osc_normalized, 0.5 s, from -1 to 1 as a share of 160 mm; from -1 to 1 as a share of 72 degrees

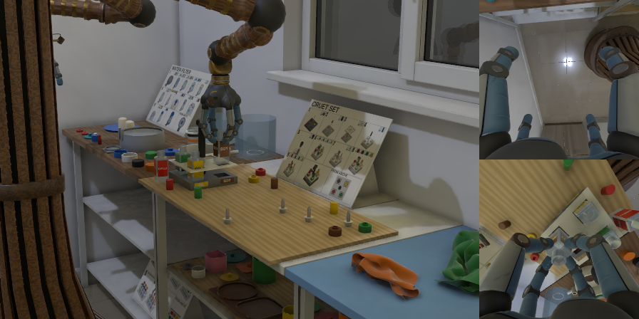R 551 -7 167, 0 0 -100, 0 100 0, 36, tips 0 -28 178, 28 0 177, 0 27 178, -28 0 177. L 111 655 309, 0 0 -100, 66 -75 0, 195, tips 0 110 179, 110 0 179, 0 -110 179, -110 0 179. Base. Camera -548 -2062 698, 48 84 -25, 87 -49 0

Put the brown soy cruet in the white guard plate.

[-0.002, 0.000, -0.073, 0.000, 0.000, 0.000, 0.78, 0.000, 0.000, 0.000, 0.000, 0.000, 0.000, 0.000, 0.000, 0.000, 0.000, 0.000, 0.000, 0.000, 0.000, 0.000, 0.000, 0.000, 0.000, -1.00, 0.000, 0.000, 0.000, 0.000, 0.000, 0.000, 0.000, 0.000, 0.000, 0.000, 0.000, 0.000, 0.000, 0.000, 0.000]
